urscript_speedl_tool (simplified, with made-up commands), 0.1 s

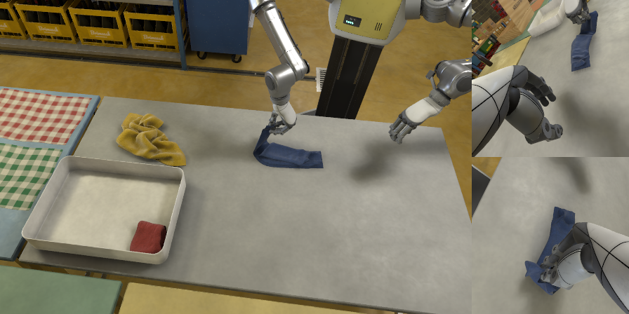R 149 959 902, -42 89 19, 80 46 -39, 0, tips 16 38 135, 25 52 135, 5 52 136, -11 51 131. L 570 890 810, 0 100 1, 90 0 44, 44, tips 14 -21 134, 25 -81 135, 7 -81 135, -11 -82 131. Base. Camera 1065, 1 79 62, 100 -1 0

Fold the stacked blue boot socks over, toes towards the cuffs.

right: speedl(in_tool([0.003, 0.007, -0.002, 0.00, 0.00, 0.00]), a=5)
right: rq_move(254)
right: set_thumb([0.000, 0.000, 0.000])
right: set_index([0.000, 0.000, 0.000])
right: set_middle([0.000, 0.000, 0.000])
right: set_ring([0.000, 0.000, 0.000])
left: speedl(in_tool([0.000, 0.000, 0.000, 0.00, 0.00, 0.00]), a=5)
left: rq_move(146)
left: set_thumb([0.000, 0.000, 0.000])
left: set_index([0.000, 0.000, 0.000])
left: set_middle([0.000, 0.000, 0.000])
left: set_ring([0.000, 0.000, 0.000])
set_base([0.000, 0.000, 0.00])
